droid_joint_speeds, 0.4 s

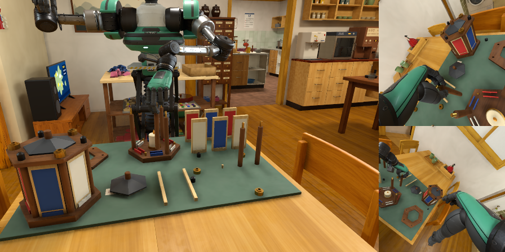R joints 79 72 -40 109 89 -90 14, 444 -304 558, 0 1 -100, 94 35 1, 96, tips 15 -12 123, 21 106 124, 4 106 125, -13 107 122, -28 104 102. L joints 59 28 -66 82 42 -62 34, 587 64 228, 0 1 -100, -95 31 1, 9, tips 17 -38 125, 22 -62 124, 4 -61 123, -10 -40 66, -21 -39 60. Torso joints 370. Base. Camera 1429 158 468, -94 2 -34, 3 100 0

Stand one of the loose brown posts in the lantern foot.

[0.00, 0.00, 0.00, 0.00, 0.00, 0.00, 0.00, 0.00, 0.000, 0.000, 0.000, 0.000, 0.000, 0.000, 0.000, 0.000, 0.000, 0.000, 0.000, 0.000, 0.000, 0.000, 0.000, -0.11, -0.16, -0.09, 0.16, -0.28, -0.11, 0.31, 1.00, 0.000, 0.000, 0.000, 0.000, 0.000, 0.000, 0.000, 0.000, 0.000, 0.000, 0.000, 0.000, 0.000, 0.000, 0.000, 0.000, 0.000, 0.000, 0.000]
